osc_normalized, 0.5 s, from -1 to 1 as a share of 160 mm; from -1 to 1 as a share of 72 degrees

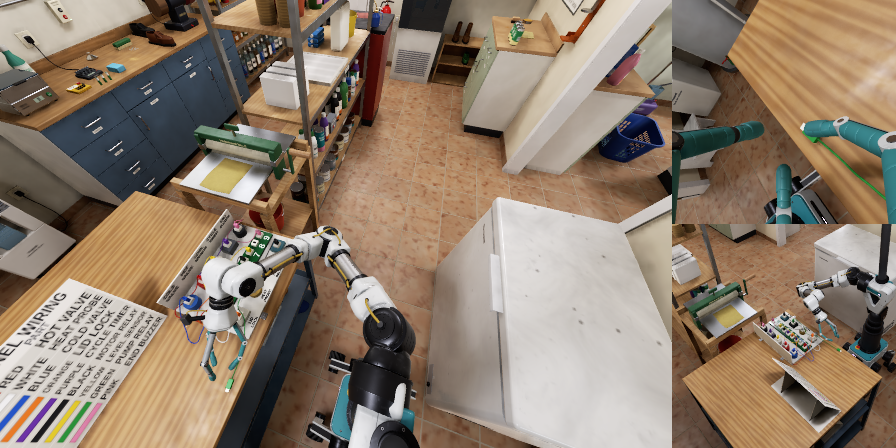R 505 6 117, -11 70 -71, 11 -70 -71, 44, tips 0 -28 200, 25 14 199, -25 14 200. Base. Head -71 56. Camera 182 -75 902, 18 -53 -83, -95 -32 0

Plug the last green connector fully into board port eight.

[-0.023, 0.114, -0.403, 0.001, 0.002, 0.008, 0.49, 0.000, 0.000, 0.000, 0.000, 0.000, 0.000, 0.000, 0.000, 0.000, 0.000, 0.000, 0.000, 0.000, 0.000]
